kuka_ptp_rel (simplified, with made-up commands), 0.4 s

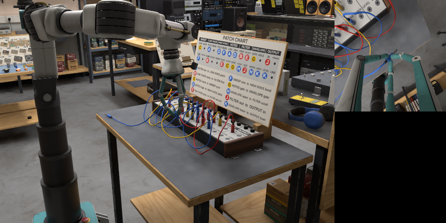R joints 103 68 -112 108 -97 84 8, 449 -356 180, 2 -16 -99, -85 -52 6, 10, tips 0 -12 199, 7 4 198, -11 8 199. Torso joints 452. Base. Camera -19 -1448 607, 34 88 -34, 93 -37 -2

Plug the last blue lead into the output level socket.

PTP_REL {A1 -2.45, A2 1.25, A3 4.49, A4 -17.32, A5 16.55, A6 -2.31, A7 -18.06}
GRIP(0.0)
